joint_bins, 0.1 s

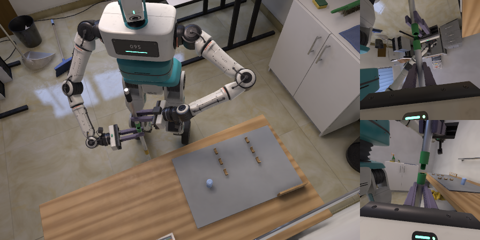R joints 36 25 -68 57 -34 79 -119, 362 9 52, -35 94 0, 94 35 0, 21. L joints 70 57 -93 117 142 -29 -79, 364 -1 211, -4 -94 -34, 100 -4 0, 21. Torso joints 372. Base. Camera 985 326 1309, -49 -8 -87, -12 99 -3

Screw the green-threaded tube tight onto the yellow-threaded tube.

128 128 128 128 128 128 128 0 127 127 128 127 128 128 128 0 128 128 128 128
